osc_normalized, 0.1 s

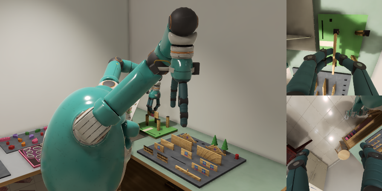R 307 -437 525, 0 0 -100, 0 100 0, 126, tips 0 -75 146, 12 74 147, -12 74 147. L 282 660 137, -10 -5 -99, 77 63 -10, 0, tips 0 9 145, 12 -8 147, -12 -8 146. Base. Camera 200 -1184 789, 1 96 -28, 100 -1 0

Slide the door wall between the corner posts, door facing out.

[0.000, 0.000, 0.000, 0.000, 0.000, 0.000, -1.00, 0.000, 0.000, 0.000, 0.000, 0.000, 0.000, 0.000, 0.000, 0.000, -0.001, 0.000, -0.007, 0.000, 0.000, 0.000, 1.00, 0.000, 0.000, 0.000, 0.000, 0.000, 0.000, 0.000, 0.000, 0.000, 0.000, 0.000, 0.000]
